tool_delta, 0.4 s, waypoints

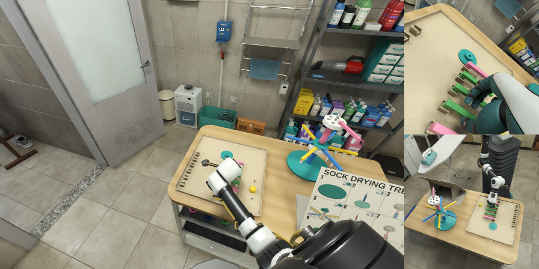R 121 728 501, 0 100 -1, 34 1 94, 20, tips 15 29 124, 24 65 126, 6 64 125, -10 40 66, -21 39 60. Base. Head -30 42. Camera 790, 0 67 74, 100 0 0

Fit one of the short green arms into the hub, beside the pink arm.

R500500519500500499499t500499500i500500500m500501500r500500500l500501499 B500500500
